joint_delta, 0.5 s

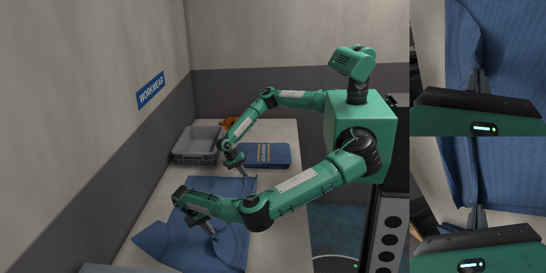R joints 84 37 -116 83 -70 83 -50, 531 -249 34, -50 0 -86, 86 1 -50, 1. L joints 70 30 -86 62 94 -103 -56, 619 250 55, -51 -1 -86, 86 2 -51, 4. Torso joints 682. Base. Camera 333 1292 1016, 23 -87 -43, -97 -21 -9

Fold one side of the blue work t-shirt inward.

R480474504442519524469499 L490421493332487492410501 B500500500
